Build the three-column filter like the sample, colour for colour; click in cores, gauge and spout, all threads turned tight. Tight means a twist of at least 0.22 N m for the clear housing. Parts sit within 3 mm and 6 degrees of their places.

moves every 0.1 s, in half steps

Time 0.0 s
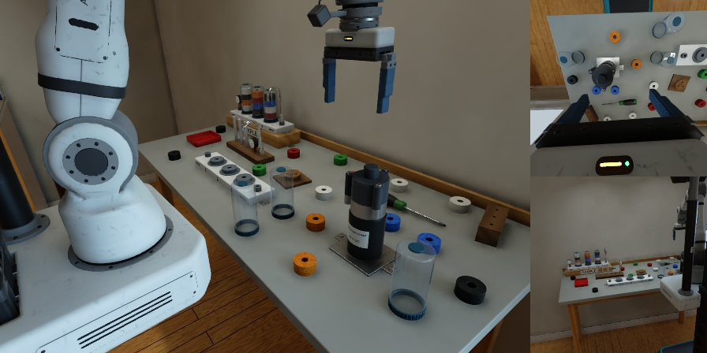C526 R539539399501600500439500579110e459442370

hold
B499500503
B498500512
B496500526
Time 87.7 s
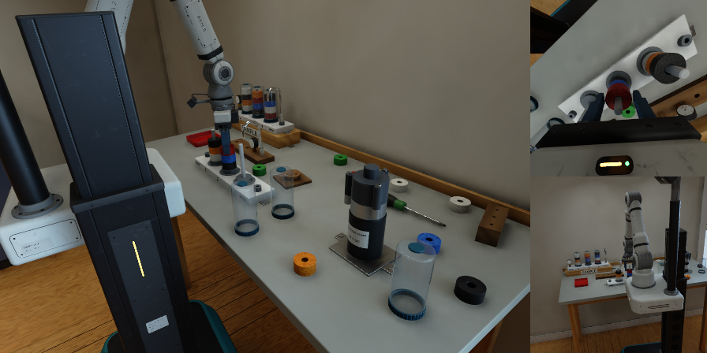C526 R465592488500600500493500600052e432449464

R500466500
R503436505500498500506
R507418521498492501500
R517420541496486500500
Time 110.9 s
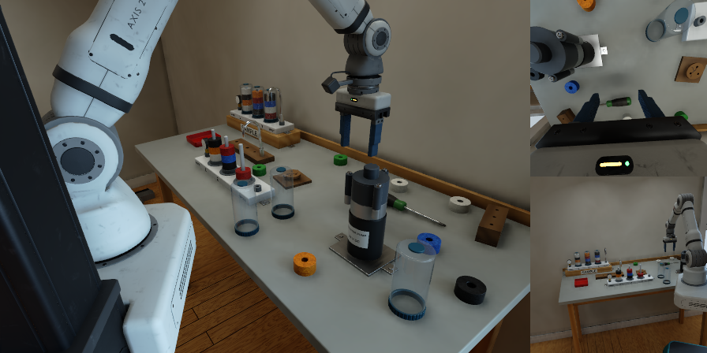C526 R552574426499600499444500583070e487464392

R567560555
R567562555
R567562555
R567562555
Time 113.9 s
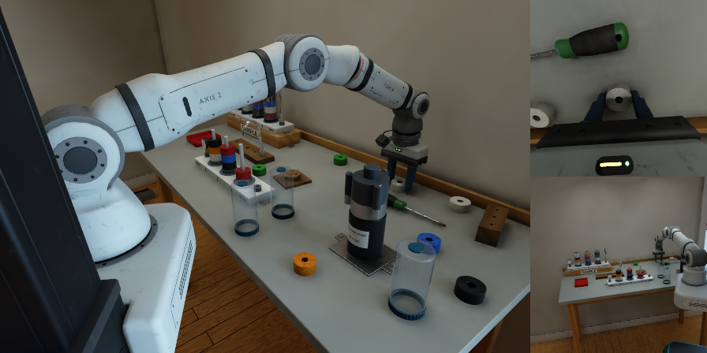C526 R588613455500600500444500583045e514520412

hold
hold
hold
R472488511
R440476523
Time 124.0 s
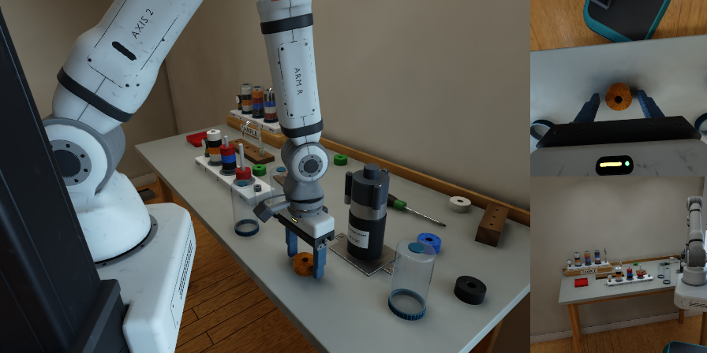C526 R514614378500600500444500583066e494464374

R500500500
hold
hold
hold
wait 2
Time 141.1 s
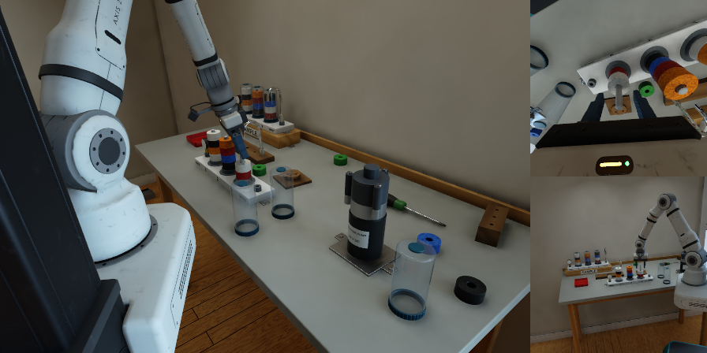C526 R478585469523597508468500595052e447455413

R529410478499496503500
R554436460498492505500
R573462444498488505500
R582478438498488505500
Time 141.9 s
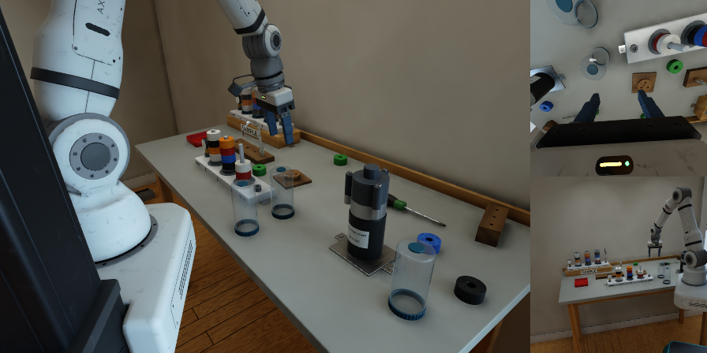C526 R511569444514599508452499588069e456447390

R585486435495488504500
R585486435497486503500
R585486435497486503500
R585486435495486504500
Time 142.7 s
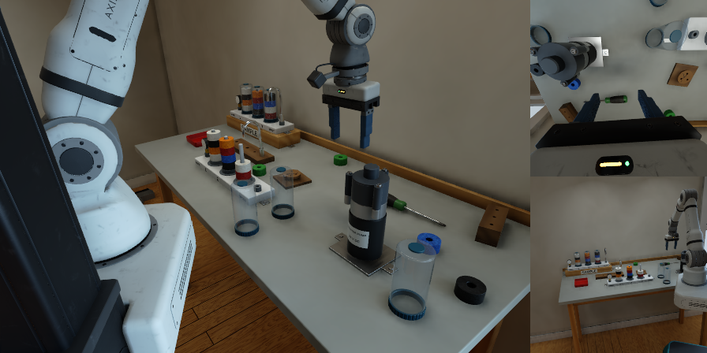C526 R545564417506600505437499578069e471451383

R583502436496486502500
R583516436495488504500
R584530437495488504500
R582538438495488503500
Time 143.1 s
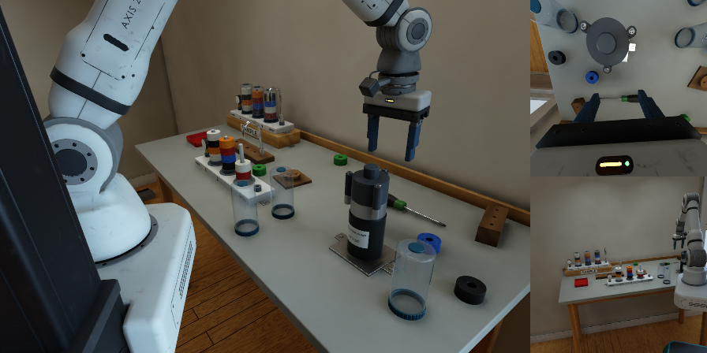C526 R562568404502600503430499571069e484458379

R576546441496490502500
R571556443496490502500
R563570451496490502500
R551582461496492502500
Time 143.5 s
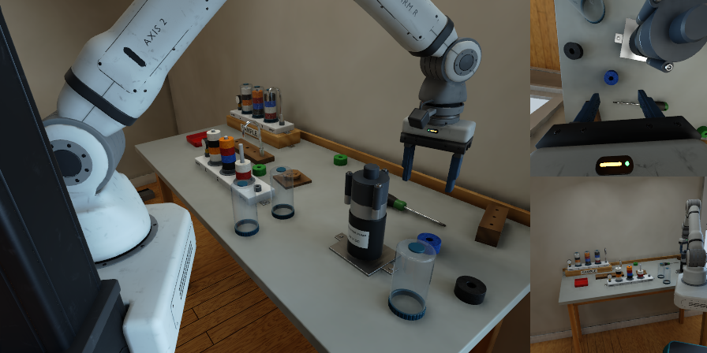C526 R577581392500600501425500566069e499470377

R532594474
R515602489
R502594499
R498572501
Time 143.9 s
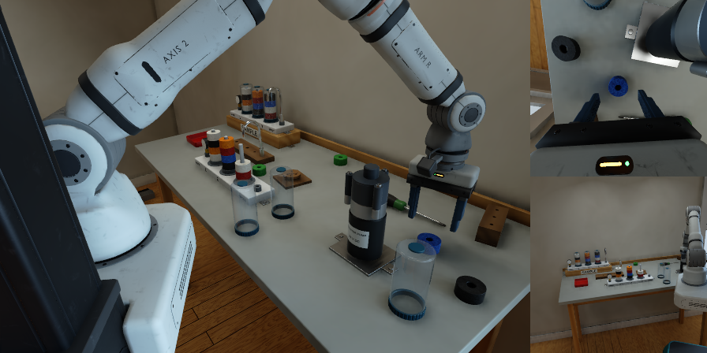C526 R580601390500600500424500565069e509482377

R500546500
R500524500
R498510501
hold
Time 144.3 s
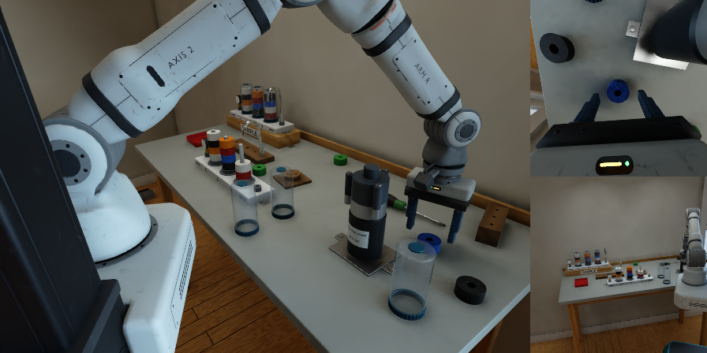C526 R580606390500600500424500565069e512485377

hold
hold
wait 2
R503514501
R503530501
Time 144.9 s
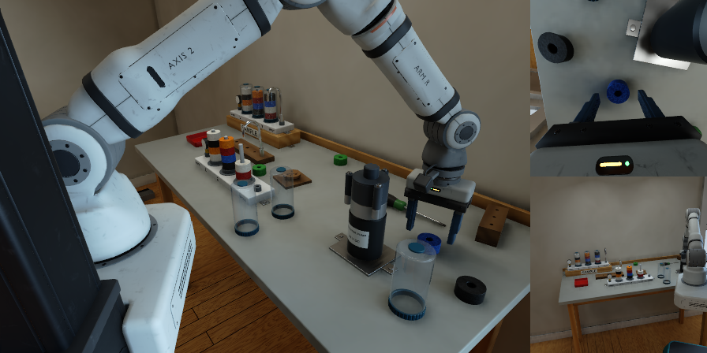C526 R580608390500600500424500565069e512486377

R503536501
R503530501
R502516499500498500500
hold
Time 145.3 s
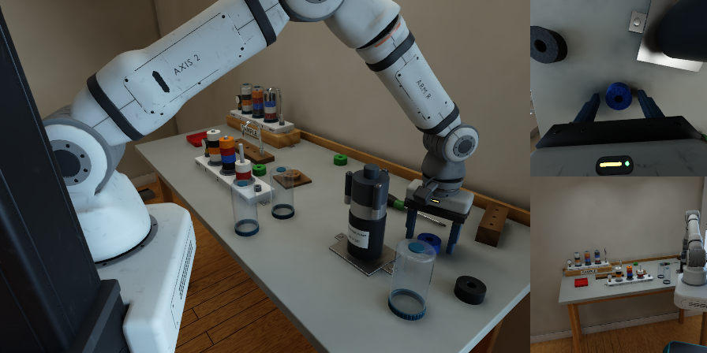C526 R580613390500600500424500565069e515490378

R500500500
R500500500500500500470
hold
hold
hold
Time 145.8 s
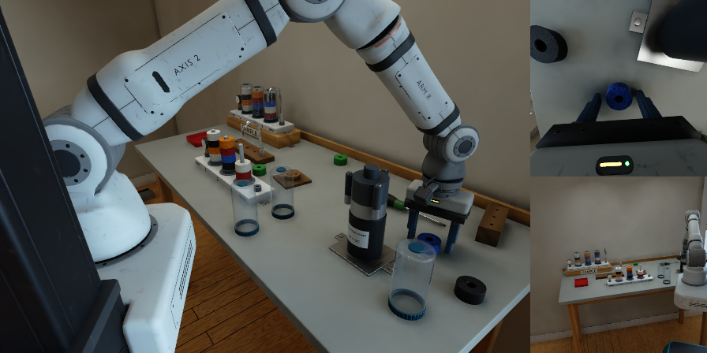C526 R580613390500600500424500565059e515490378

hold
hold
hold
hold
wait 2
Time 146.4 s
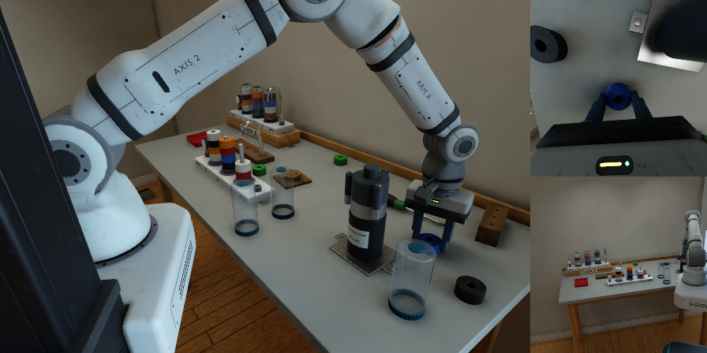C526 R580613390500600500424500565044e515490378

R500466500
R498430501
R496402502
R494396505
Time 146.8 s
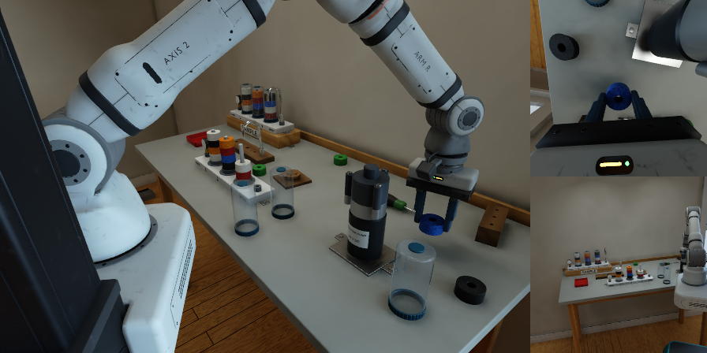C526 R580598390500600500424500565044e510483377

R482396517
R464402527
R454406534
R451408538
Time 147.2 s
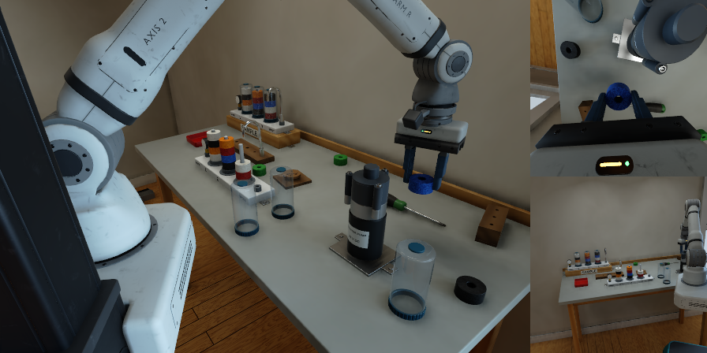C526 R572577396501600500424500565044e498469378

R449410539
R446416540
R437438549
R426464558
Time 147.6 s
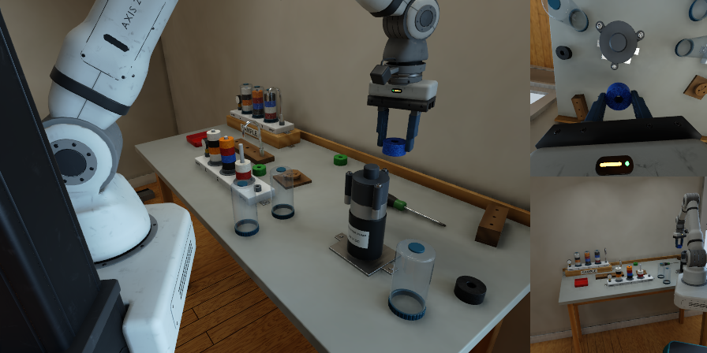C526 R560562406500600500424500565044e485458380

R417488564
R414502566500502500500
R412510567
R414512566
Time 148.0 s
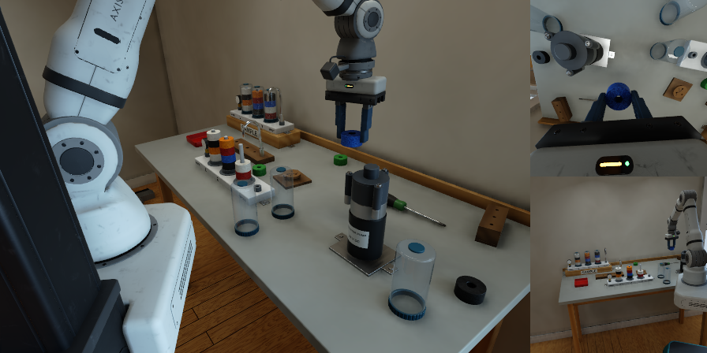C526 R541563420501600500424501565044e474453384

R414512566
R413514564
R413512564
R414512566
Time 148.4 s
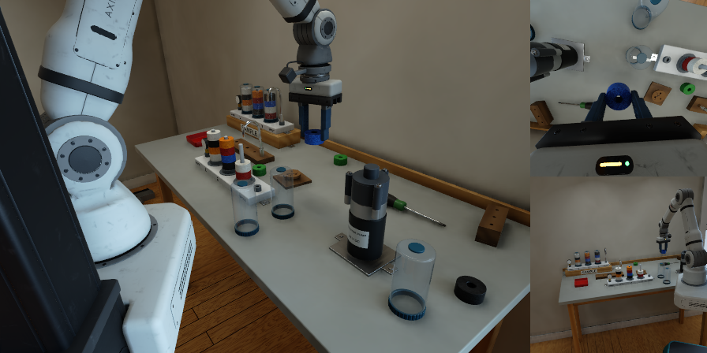C526 R523565434501600500424501565044e465450389

R414512566
R414512566
R414512566
R414512566
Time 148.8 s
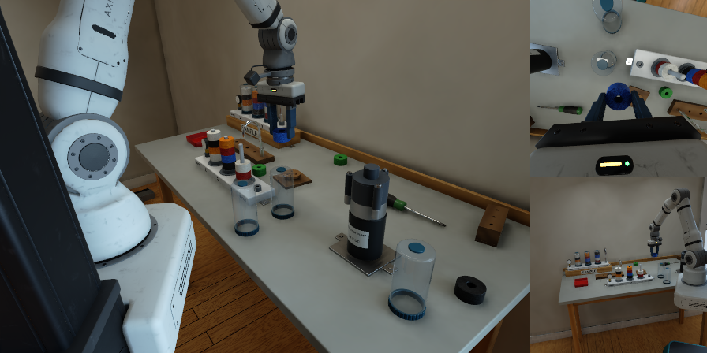C526 R504568448501600500424501565044e458449394

R414514566
R414514566
R415512565501502502500
R418514562
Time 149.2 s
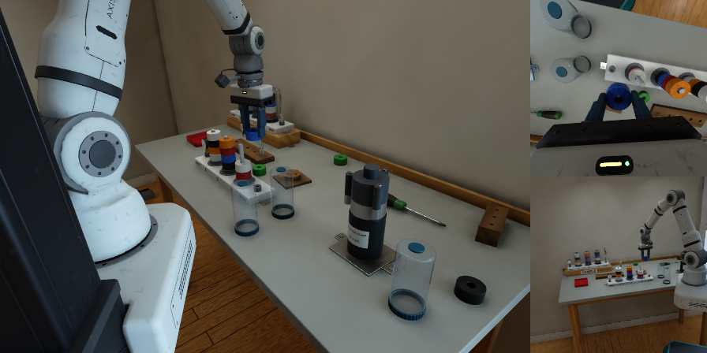C526 R486571462500600500425500566044e452450401

R437518549
R458522533
R477516517
R488508508500500500500
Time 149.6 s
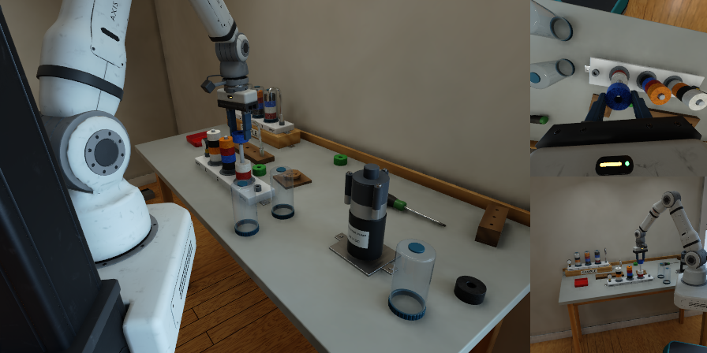C526 R478575469500600500425500566044e450452407

hold
hold
hold
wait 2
R503508501
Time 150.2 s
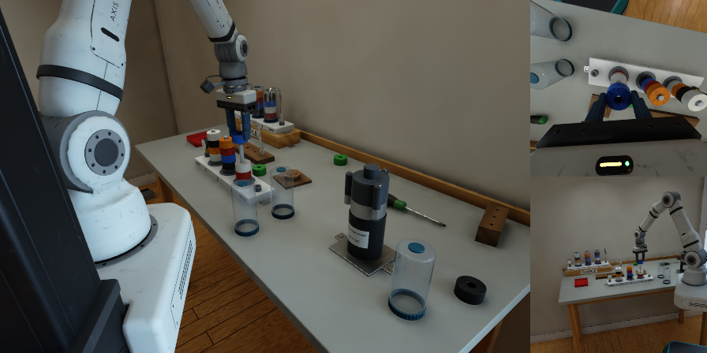C526 R477575469500600500425500566044e449452407

R503518501
R503528501
R500532500
R500546500
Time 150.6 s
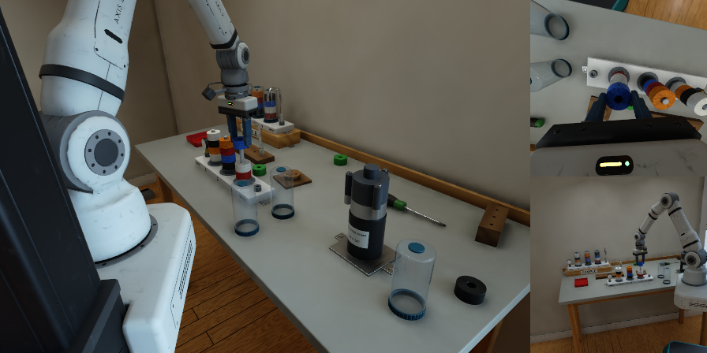C526 R478580469500600500425500566044e451455411

R500554500
R500550500
R500536500
R500518500
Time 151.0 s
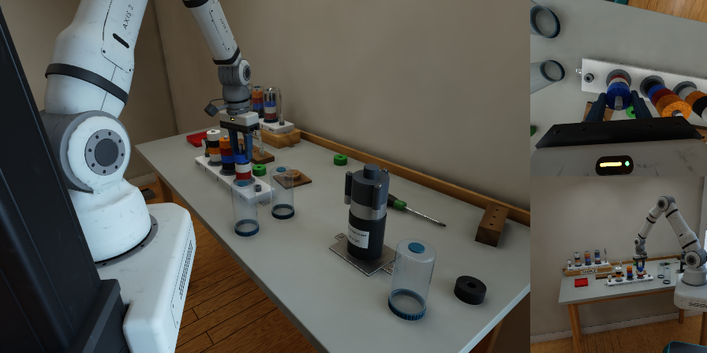C526 R478590469500600500425500566044e454459416

hold
hold
hold
hold
R500500500500500500510
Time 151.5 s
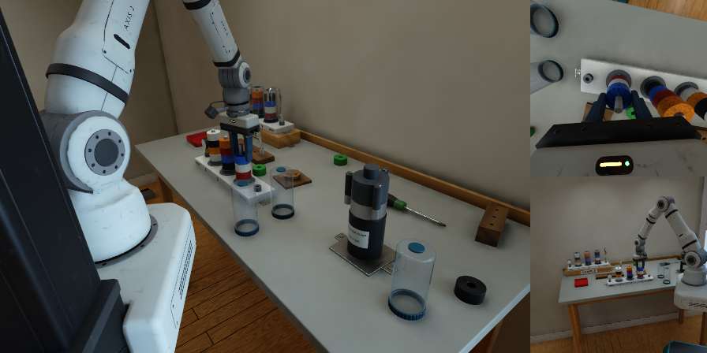C526 R478591469500600500425500566044e454459417

R500500500500500500508
hold
hold
R501480497
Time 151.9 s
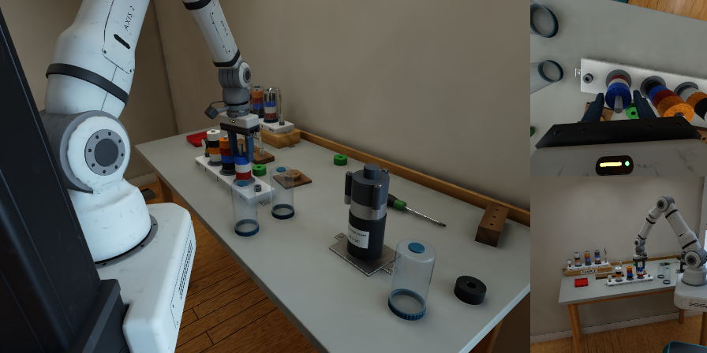C526 R478591469500600500425500566052e454460417

R503448497
R513424485500500500518
R531418466500498500500
R550434446
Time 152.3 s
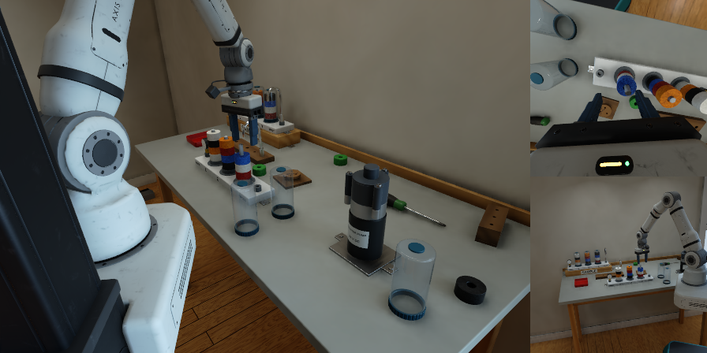C526 R482576464500600500424500565064e451453407

R568458432
R575474424498498501500
R576480421
R575480419500498500500
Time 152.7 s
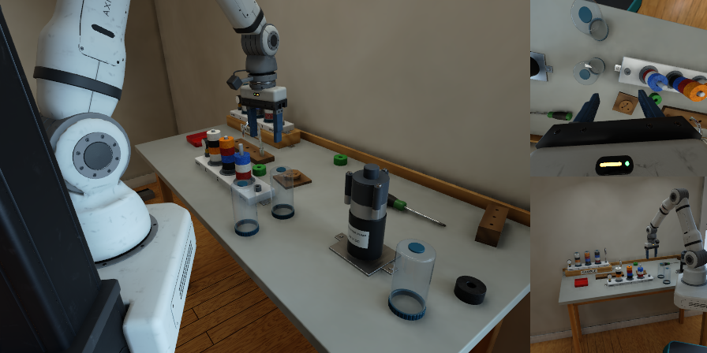C526 R498570448500600500424500565070e455449396

R575480419500498500500
R576480421499496498500
R576480421
R576480421
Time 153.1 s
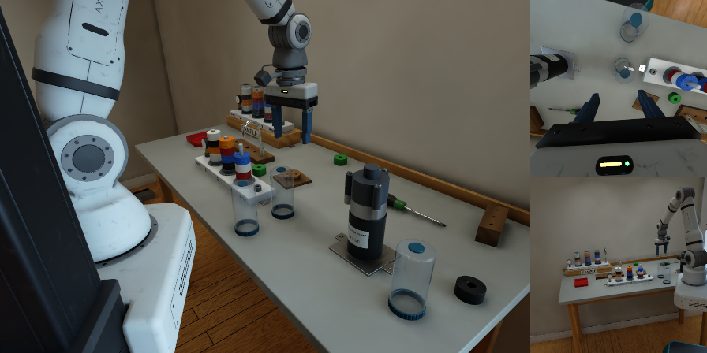C526 R514566431500600500422500563070e458447387

R576480421500498500500
R576480421
R576480421499498498500
R576482421497496499500
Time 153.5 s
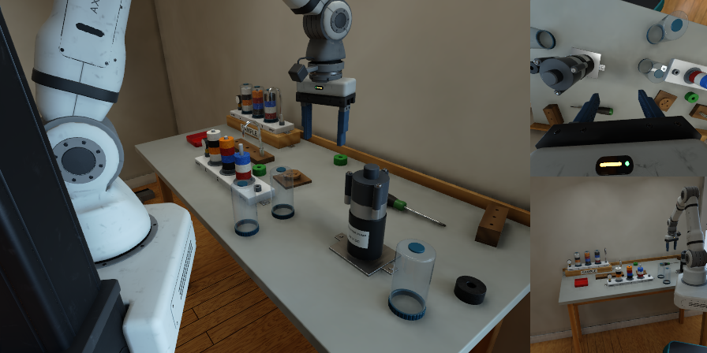C526 R530561414500600500421500562070e463447380

R576484421
R578488420500498500500
R578494420
R577498418499498498500
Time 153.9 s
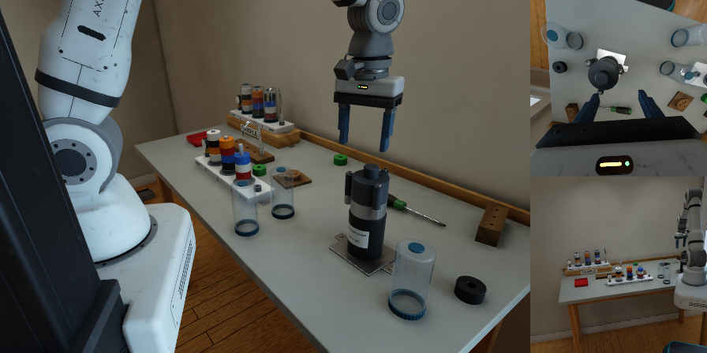C526 R546559397499600501420499560070e471449375

R578500420
R576504421499498498500
R576510421500498500500
R571528425500496500500
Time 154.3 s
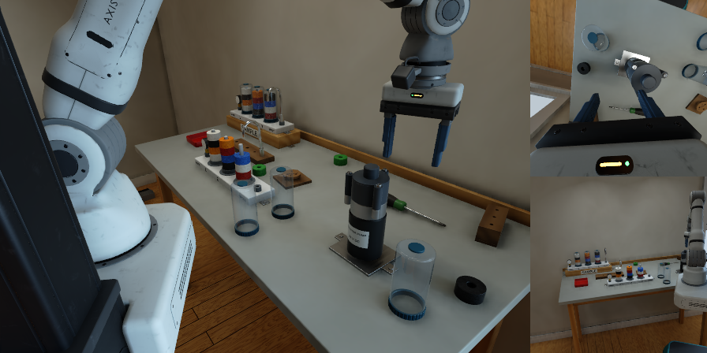C526 R563561380499600501419499559070e481455370

R562554434
R550578446
R542590457
R539596460
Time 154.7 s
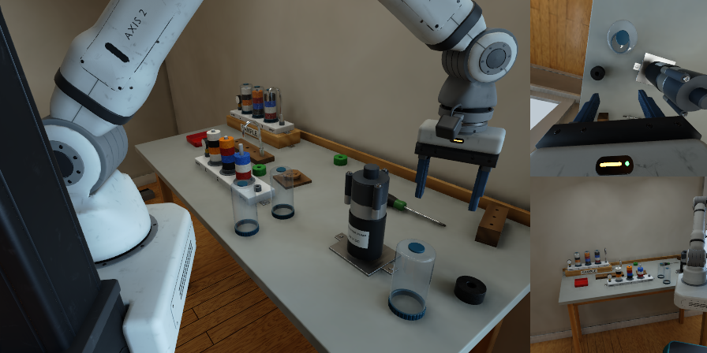C526 R573577368499600500419499558070e495465365

R535598462499498498500
R535598462
R536598464
R532586468
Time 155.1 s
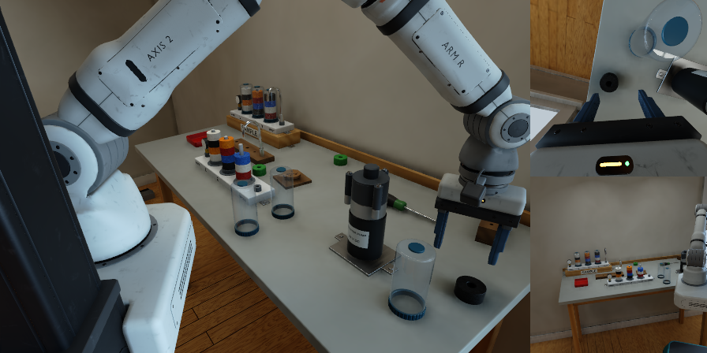C526 R581598360500600500418500557070e508478361

R524566476
R515540484
R509520491
R503508497
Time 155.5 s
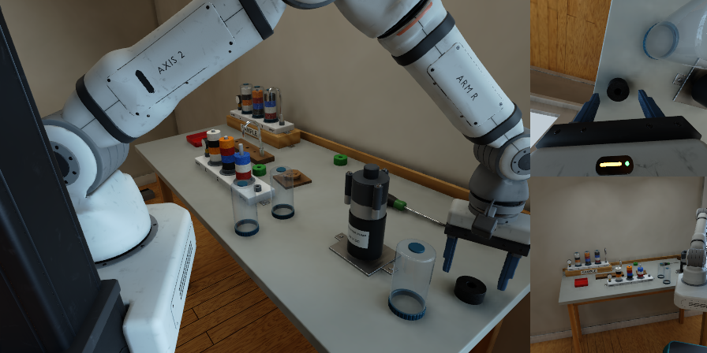C526 R584606357500600500418500557070e514487359

R499502498500498500500
R500500500
hold
hold
hold
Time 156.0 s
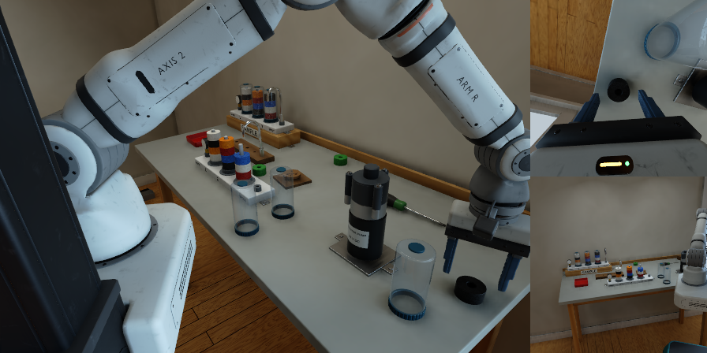C526 R584606357500600500418500557070e514487359

R500514500
R500530500
R500536500
R502530499
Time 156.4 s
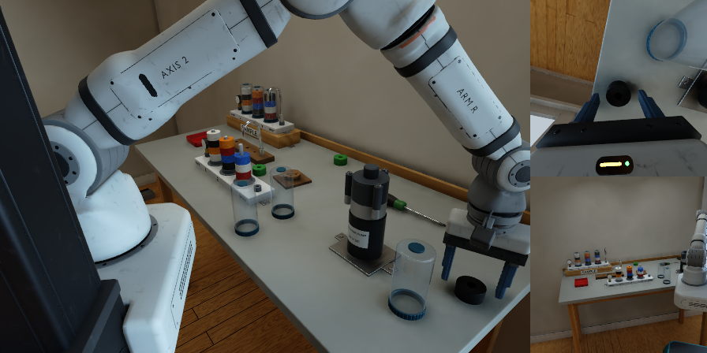C526 R584611357500600500418500557070e516490359

R500518500
hold
hold
R500498500500500500469
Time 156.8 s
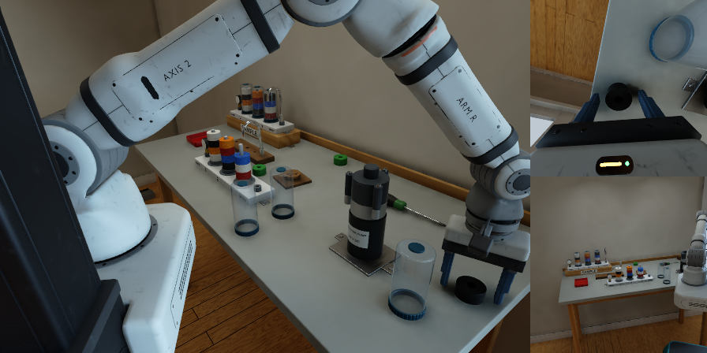C526 R584614357500600500418500557070e517491359

hold
hold
hold
hold
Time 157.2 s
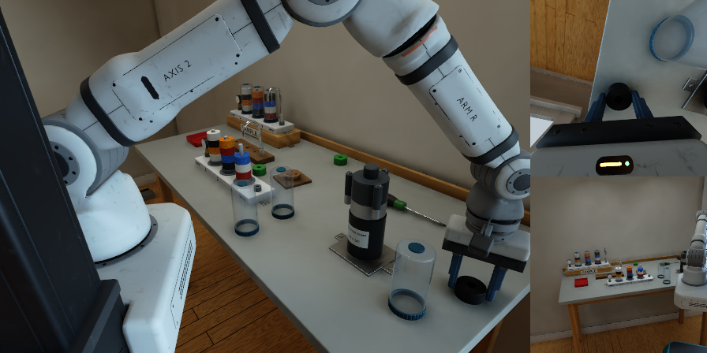C526 R584614357500600500418500557045e517491359

hold
hold
hold
R495468504
R488434512
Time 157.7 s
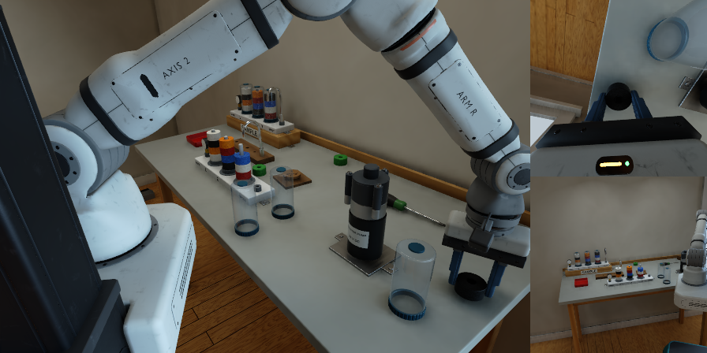C526 R584609358500600500418500557044e516490359

R478410523
R469406534
R465404538
R461406540
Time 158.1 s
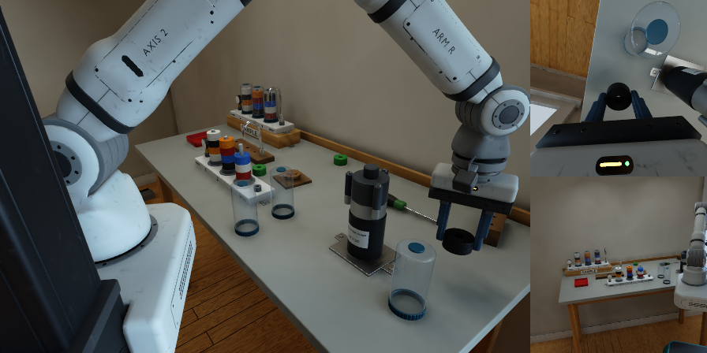C526 R577589365500600500418500557044e505475363

R461406540
R463406539
R462406542
R458410543
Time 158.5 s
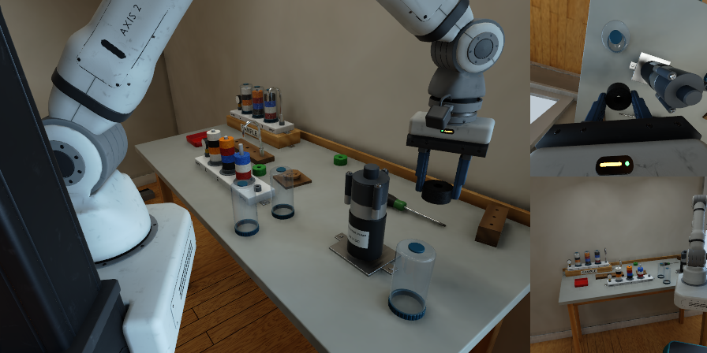C526 R569569374500600500418500557044e492462366

R453420550
R443434559
R435456569
R429476575
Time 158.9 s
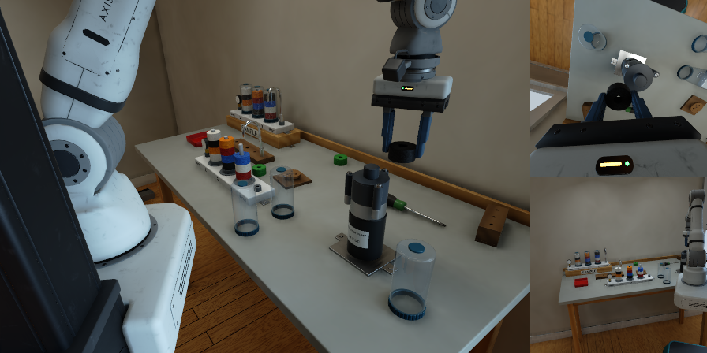C526 R556557387500600500418500557044e478453371

R426490578
R426498578
R426504578
R426510578500500500500
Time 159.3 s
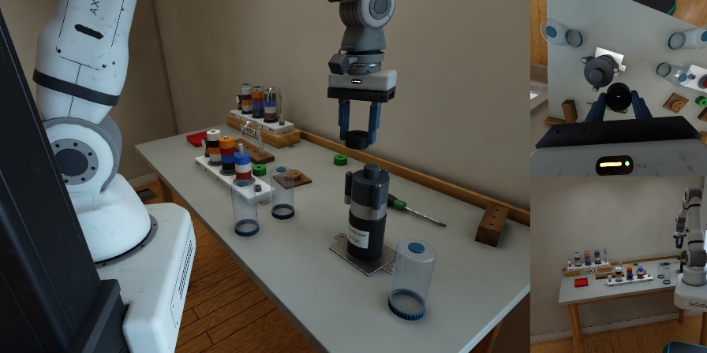C526 R540557403500600500418500557044e468448376

R426514578
R426516578
R428516577
R425518576
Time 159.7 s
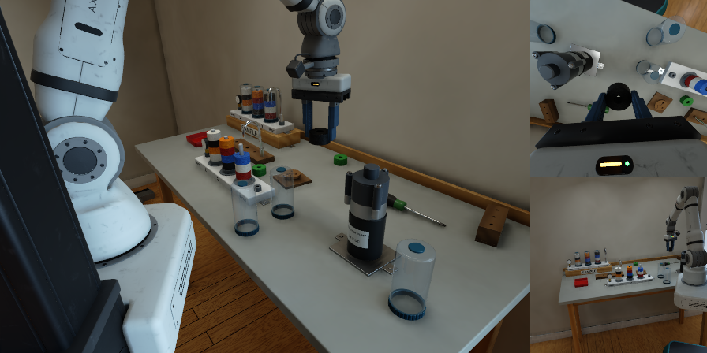C526 R524561420501600500418501557044e461446381

R425518576501502502500
R426518578
R428518577
R428518577
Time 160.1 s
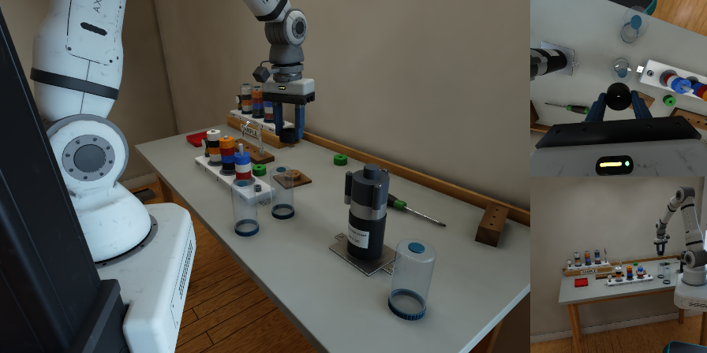C526 R508565437500600500418500558044e457447387

R425518576
R426518578
R428518577500500500500
R428518577
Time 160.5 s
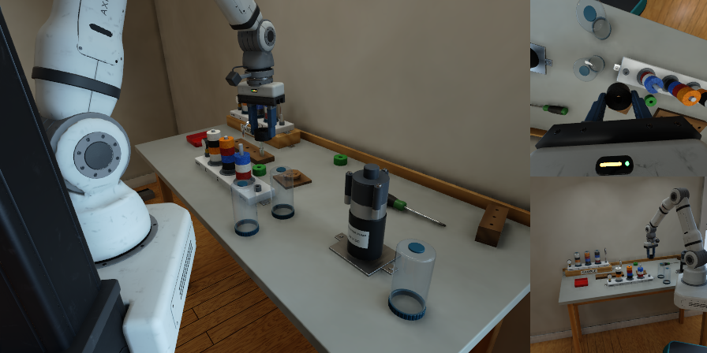C526 R493569453501600499418501558044e453448395

R428518577
R430520574
R444524556
R465522538
